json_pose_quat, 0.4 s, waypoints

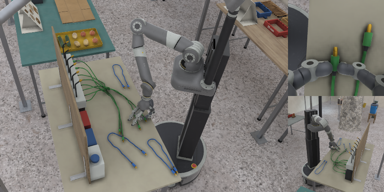R 299 195 816, -3 26 -97, 82 55 12, 6, tips 0 -18 157, 30 102 173, 0 12 160, -30 103 173. Base. Camera 231 1498 2454, 5 -68 -73, -98 -17 9
{"arm": {"position": [0.299, 0.195, 0.816], "rotation": [0.074, -0.460, -0.878, -0.107], "gripper": 0.006, "thumb": [0.000, -0.018, 0.157], "index": [0.030, 0.102, 0.173], "middle": [0.000, 0.012, 0.160], "ring": [-0.030, 0.103, 0.173]}, "base": [0.000, 0.000, 0.000]}

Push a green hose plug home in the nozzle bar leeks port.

{"arm": {"position": [0.321, 0.187, 0.857], "rotation": [0.100, -0.493, -0.853, -0.139], "gripper": 0.000, "thumb": [0.000, -0.007, 0.151], "index": [0.030, 0.094, 0.176], "middle": [0.000, -0.006, 0.149], "ring": [-0.030, 0.096, 0.176]}}
